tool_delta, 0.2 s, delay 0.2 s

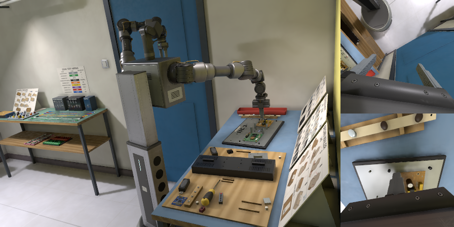R 545 688 1842, 1 100 1, 90 -1 -43, 0. L -81 227 2189, 0 100 0, -32 0 95, 110. Base. Camera 738, -4 30 95, 99 15 0

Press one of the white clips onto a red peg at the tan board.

R499501511500500500500 L500500500 B500500500
